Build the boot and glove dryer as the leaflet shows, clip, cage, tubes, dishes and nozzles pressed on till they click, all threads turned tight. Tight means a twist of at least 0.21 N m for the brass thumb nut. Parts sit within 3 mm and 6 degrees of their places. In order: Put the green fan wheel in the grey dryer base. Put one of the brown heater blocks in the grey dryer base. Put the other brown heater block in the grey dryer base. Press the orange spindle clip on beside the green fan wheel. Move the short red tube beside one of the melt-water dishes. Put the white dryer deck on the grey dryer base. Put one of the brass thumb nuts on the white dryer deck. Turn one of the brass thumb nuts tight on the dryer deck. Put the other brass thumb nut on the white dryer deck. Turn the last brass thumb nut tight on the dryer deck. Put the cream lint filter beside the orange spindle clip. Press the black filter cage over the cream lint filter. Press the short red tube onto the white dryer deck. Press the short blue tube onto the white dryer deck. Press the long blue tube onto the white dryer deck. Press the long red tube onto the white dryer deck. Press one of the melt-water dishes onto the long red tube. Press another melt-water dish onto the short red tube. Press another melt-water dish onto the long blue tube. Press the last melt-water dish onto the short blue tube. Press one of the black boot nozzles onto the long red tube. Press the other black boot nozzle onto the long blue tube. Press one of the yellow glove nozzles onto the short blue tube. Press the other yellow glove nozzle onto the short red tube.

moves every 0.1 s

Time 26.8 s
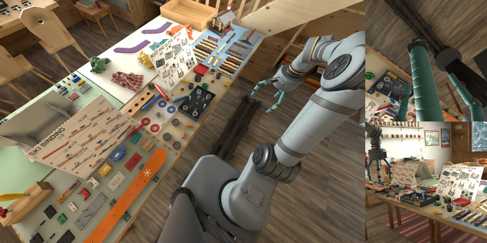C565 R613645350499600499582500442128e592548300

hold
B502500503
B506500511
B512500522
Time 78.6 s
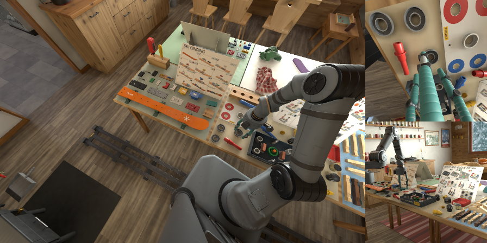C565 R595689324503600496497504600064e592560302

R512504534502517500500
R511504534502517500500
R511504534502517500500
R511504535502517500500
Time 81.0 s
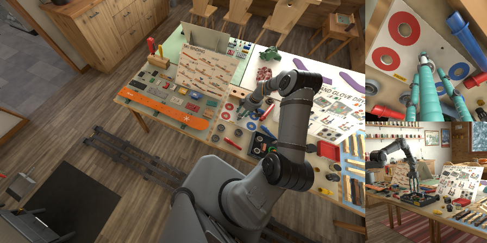C565 R606704360500600499557501582060e599584324

hold
hold
hold
hold
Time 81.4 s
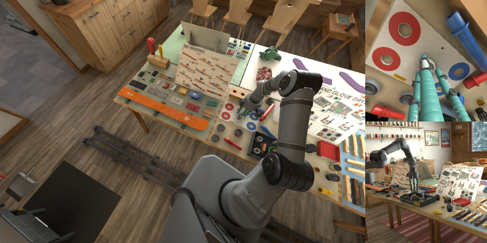C565 R606704360500600499557501582047e599584324

hold
hold
R497500502
R493499504
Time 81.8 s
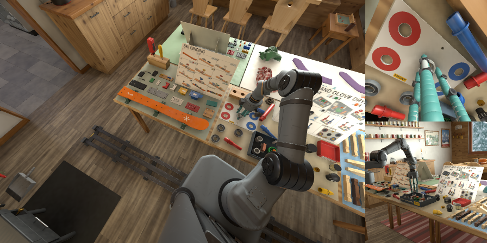C565 R605704360500600499557501582046e598584324

R492496504
R494491502
R497485501
R499478501
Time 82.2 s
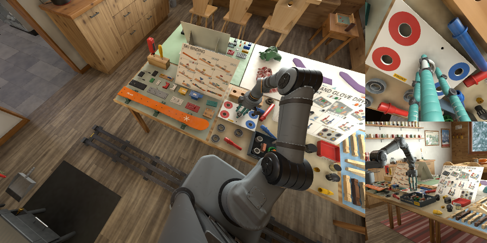C565 R603699361500600500557500582046e596581324

R501470499
R503461497
R511462490
R522474480
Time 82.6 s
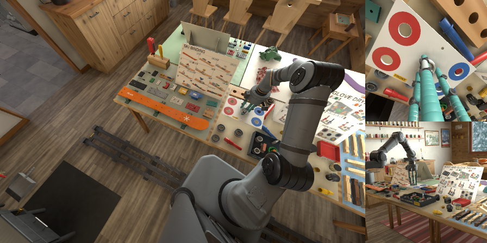C565 R607684359500600500557500582046e597570317

R531486473
R536494469
R537498468
R536499468
